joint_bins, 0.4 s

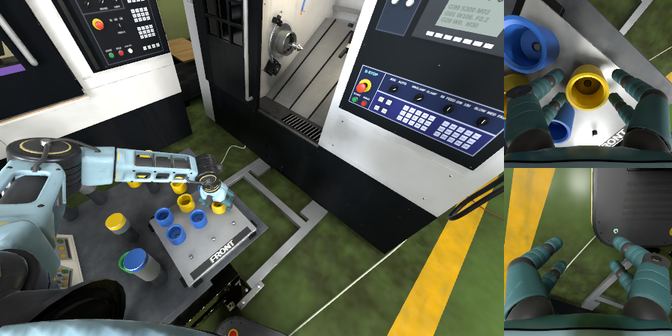R joints 9 16 -114 33 6 -15 17, 87 -234 509, 0 0 -100, 0 100 0, 63, tips 19 -40 131, 19 40 131, -19 40 131, -19 -40 131. L joints 73 53 -106 99 -114 58 -29, 466 256 868, 14 2 -99, 11 -99 0, 60, tips 19 38 130, 19 -38 131, -19 -39 131, -19 38 131. Torso joints 810. Base. Head 17 49. Camera 127 24 1507, 63 19 -75, 30 -96 0

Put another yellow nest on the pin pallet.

128 128 128 128 128 128 128 144 128 128 128 128 128 128 128 128 128 128 128 128 143 150 138 125 157 146 102 138 128 128 128 128 128 128 128 128 128 128 128 128 128 128 128 128 128 128
